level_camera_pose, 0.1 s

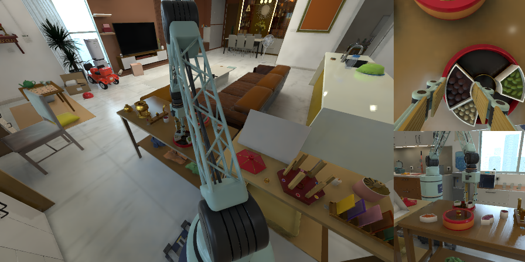R -139 731 878, 0 100 -1, 61 -1 -79, 57. Base. Camera 796, 0 64 76, 100 0 0
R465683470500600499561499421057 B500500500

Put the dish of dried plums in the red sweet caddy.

R465685470500600500561500421047
